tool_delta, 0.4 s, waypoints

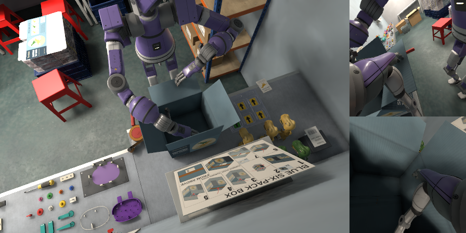R -30 1090 289, -4 100 1, 98 5 -20, 96, tips 15 -36 106, 21 130 107, 4 130 109, -12 130 105. L 6 1039 624, -1 100 -1, 91 1 40, 96, tips 15 37 106, 23 -130 107, 3 -131 108, -12 -131 105. Base. Camera 2097, -7 94 34, 100 8 0

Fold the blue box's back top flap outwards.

R499500499500500501500t500500500i500501500m500500500r497502499 L503501504499501500500t500500500i503503502m501501500r500500500 B500500500
